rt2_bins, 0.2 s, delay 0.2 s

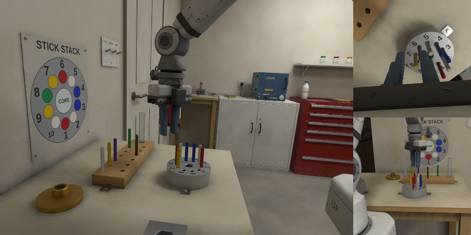R 558 -94 134, 0 0 -100, -59 -81 0, 24. Camera 397 442 283, 25 -95 -20, -96 -26 5

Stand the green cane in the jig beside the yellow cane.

0 161 109 128 127 128 140 200
